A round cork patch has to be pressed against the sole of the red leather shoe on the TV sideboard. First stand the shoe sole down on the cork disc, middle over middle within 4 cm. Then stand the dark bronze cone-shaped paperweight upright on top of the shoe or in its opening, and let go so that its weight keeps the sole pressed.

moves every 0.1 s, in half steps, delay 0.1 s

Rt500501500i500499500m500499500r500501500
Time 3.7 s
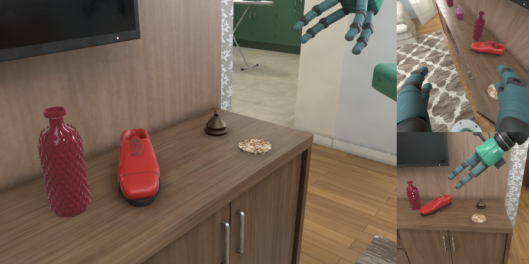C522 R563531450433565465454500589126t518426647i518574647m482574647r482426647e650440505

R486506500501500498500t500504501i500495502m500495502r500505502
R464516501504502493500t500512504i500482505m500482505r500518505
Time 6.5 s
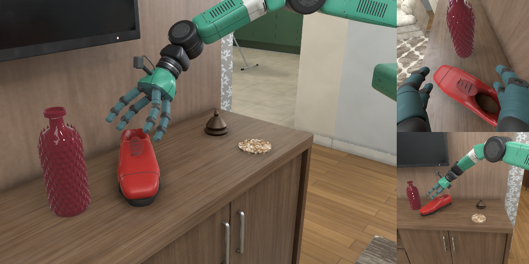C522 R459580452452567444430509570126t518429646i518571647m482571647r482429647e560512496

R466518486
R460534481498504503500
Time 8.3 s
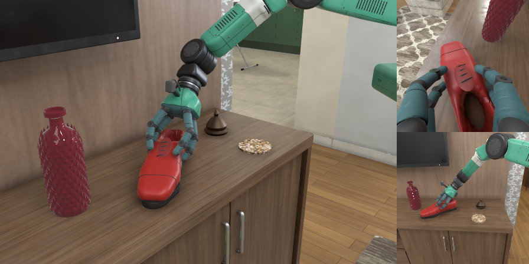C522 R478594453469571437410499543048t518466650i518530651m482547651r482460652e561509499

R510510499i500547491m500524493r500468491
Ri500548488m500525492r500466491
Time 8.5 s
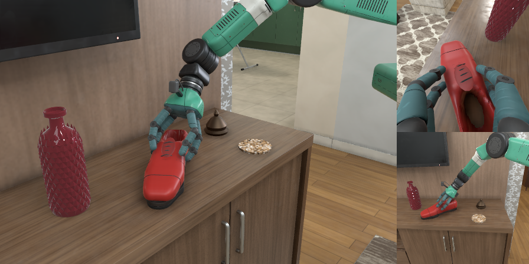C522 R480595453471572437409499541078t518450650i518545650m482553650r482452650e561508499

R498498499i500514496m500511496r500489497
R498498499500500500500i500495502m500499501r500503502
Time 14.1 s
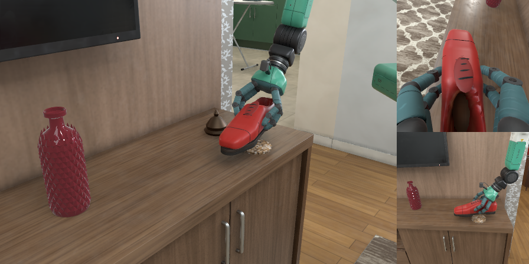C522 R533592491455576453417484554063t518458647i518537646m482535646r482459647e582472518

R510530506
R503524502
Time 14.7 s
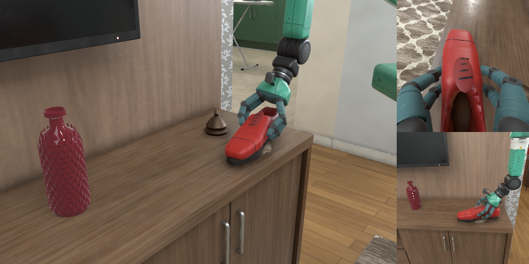C522 R536599493454576453417484554064t518458647i518537646m482535646r482459647e578478521

R500502500t500509499i500487498m500487498r500517497
Rt500499500i500500501m500499500r500500501
Rt500498500i500502500m500502500r500498500
Rt500496500i500503500m500503500r500496500
Rt500491500i500512500m500514500r500491500
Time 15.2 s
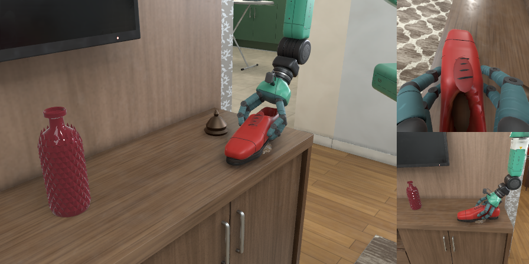C522 R536599493454575453417484554068t518455647i518539647m482537646r482457647e578478521

Rt500489500i500514500m500517500r500489500
Rt500495500i500511500m500513500r500493500
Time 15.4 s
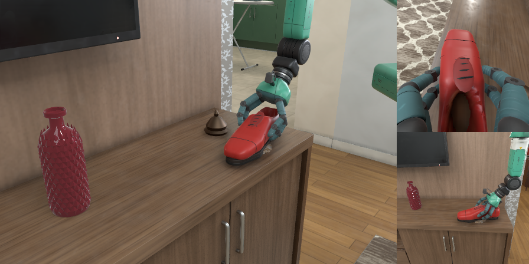C522 R536600493454575453417484554075t518452647i518543647m482541646r482454647e577478521

Rt500501500i500504500m500504500r500498500
hold
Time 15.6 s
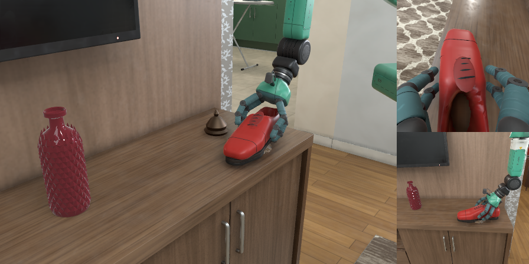C522 R536600493455575453417484554091t518445647i518552647m482553646r482447647e577478521

Ri500499500
Rm500499500
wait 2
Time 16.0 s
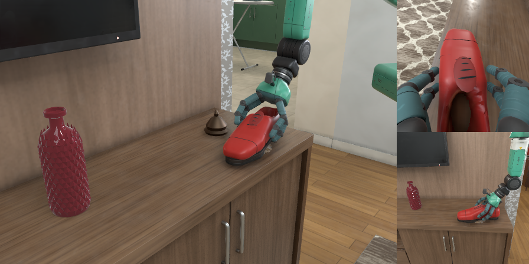C522 R536600493455575453417484554088t518448647i518552647m482552646r482447647e577478521

R504482505t500494500i500505500m500505500r500495500
R509460513t500504500i500496500m500496500r500503500
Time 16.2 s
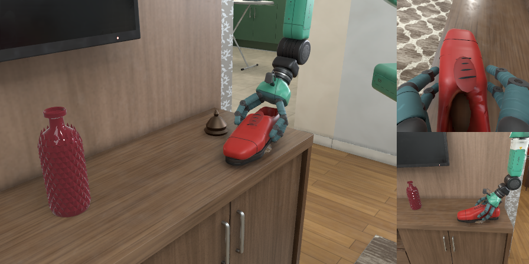C522 R536599493455575453417484554088t518448647i518552647m482552646r482447647e577478521

R514434523m500495500
R518420531498502499500i500495500m500495500r500503500
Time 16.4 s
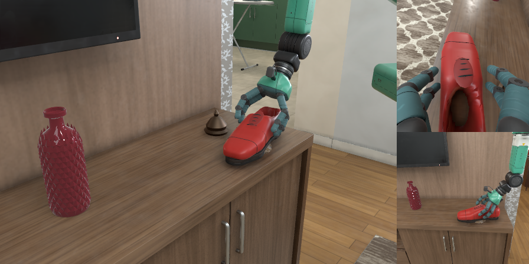C522 R537594495454575453417484554088t518448647i518552647m482552646r482447647e580474521

R516414546498508499500i500497500m500497500r500504500
R510420559497514498500t500503500i500492500m500492500r500507500
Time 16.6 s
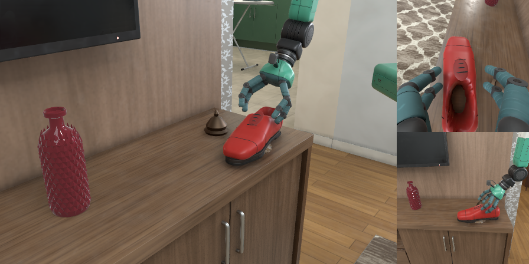C522 R539586498454575453418485555081t518452647i518549647m482549646r482449647e587468523

R500446571493522496500t501500500i500499500m500499500r500503500
R485474576492530495500t500505500i500488500m500489500r500511500
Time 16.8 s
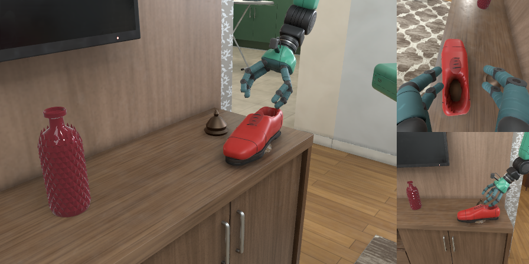C522 R540578505452575455421486560076t518453647i518546647m482545646r482453647e595461525

R468494572489536495500t500499500i500503500m500503500r500498500
R456504565489538495500
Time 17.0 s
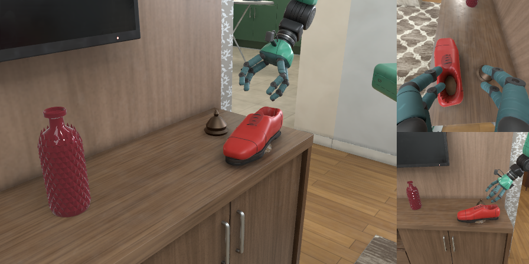C522 R538576513448574458428490569071t518455647i518542647m482542647r482457647e598460528

R443512551491536496500
R431516541489536498500
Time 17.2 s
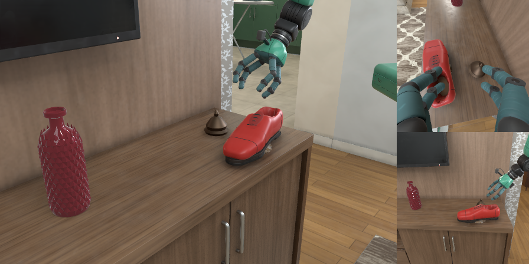C522 R533577519444574462438494578077t518453647i518546647m482546647r482453647e598461531

R428530527491532499500
R434544514493526500500
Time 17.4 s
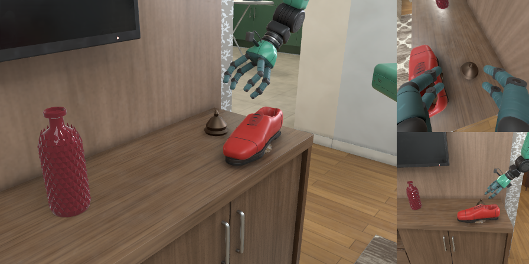C522 R526578523440573466448498586079t518453647i518548647m482547646r482452647e594464532

R453546503496516500500
R472538496
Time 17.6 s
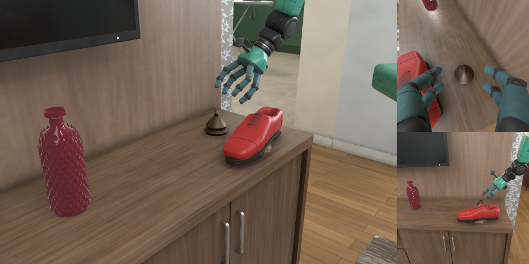C522 R519583525438572469455500590079t518453647i518548647m482548646r482452647e589468533

R488520497
hold
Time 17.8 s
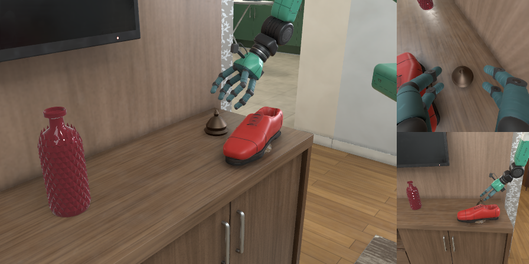C522 R517587524438572470457500590079t518453647i518548647m482548646r482452647e586472533

R500500500
R501498498500502500500
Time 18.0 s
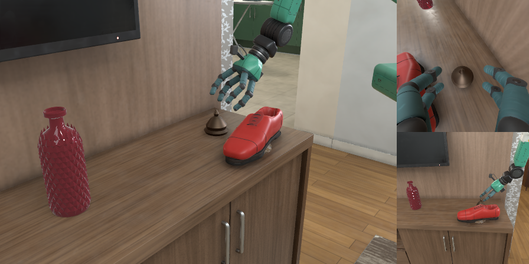C522 R517587524438572470457500590079t518453647i518548647m482548646r482452647e585473533

hold
R500500500
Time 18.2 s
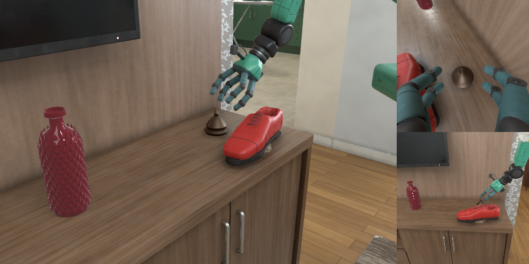C522 R517587524437572470457500590079t518453647i518548647m482548646r482452647e585473533

hold
R497508498
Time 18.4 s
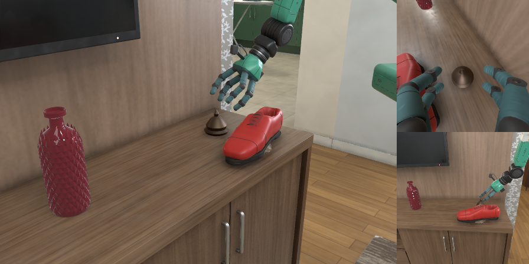C522 R517587524437572470457500590079t518453647i518548647m482548646r482452647e585473532

R488520492
R480536487
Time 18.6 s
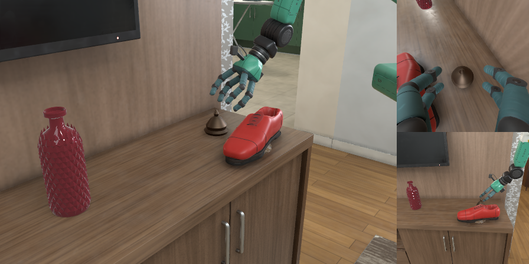C522 R516588524437572470457500590079t518453647i518548647m482548646r482452647e584473532

R471552482
R471556482t500503500i500496500m500495500r500503500
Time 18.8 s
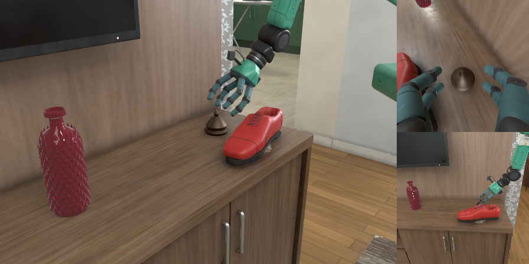C522 R514592522437572470457500590079t518453647i518548647m482548646r482452647e582476532

R474550485t500512499i500483499m500483499r500516499
R479538489501498503500t500504500i500494500m500494500r500505500
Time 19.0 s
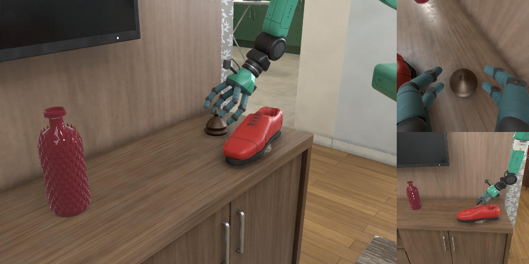C522 R511598520438572470457500590076t518454647i518546647m482545646r482453647e577481531

R484528492t500513498i500481497m500482497r500520497
R489518495500500500500t500495500i500507500m500508500r500494500
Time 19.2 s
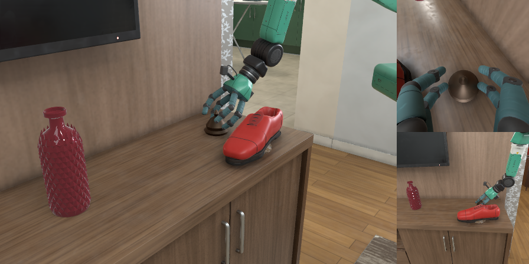C522 R509602519437572470457500590062t518460647i518538646m482538646r482461647e574485531

Rm500509501
R498504499m500510501r500492500
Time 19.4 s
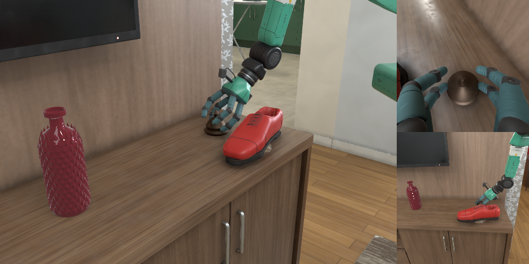C522 R508603519437572470457500590059t518461646i518536646m482539646r482461647e573487531

Rm500504500r500496500
Rt500512500i500491500m500489500r500511500
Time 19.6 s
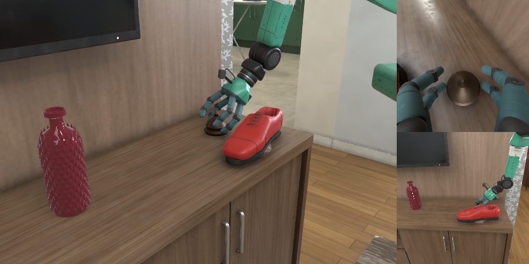C522 R508604519437572470457500590071t518456646i518543646m482546647r482456647e573488531

Rt500512500i500488500m500488500r500512500
Rt500506500m500488500r500511500
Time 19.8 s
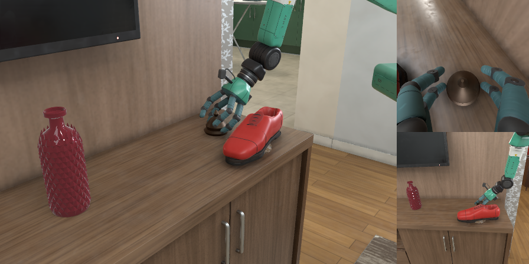C522 R508604519437572470457500590062t518462647i518540646m482541647r482460647e573488531

Rt500503500i500495500m500500499r500499500
Rt500506499i500493499m500490498r500510498
